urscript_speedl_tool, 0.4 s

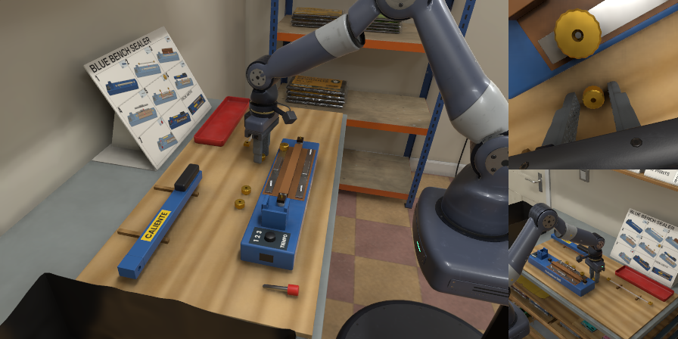R 29 519 879, 0 100 0, -43 0 -90, 34. Base. Camera 1408, 1 54 84, 100 -2 0

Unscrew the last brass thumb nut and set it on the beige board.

speedl(in_tool([0.000, 0.000, -0.061, 0.00, 0.01, 0.56]), a=5)
rq_move(175)
set_base([0.000, 0.000, 0.000])
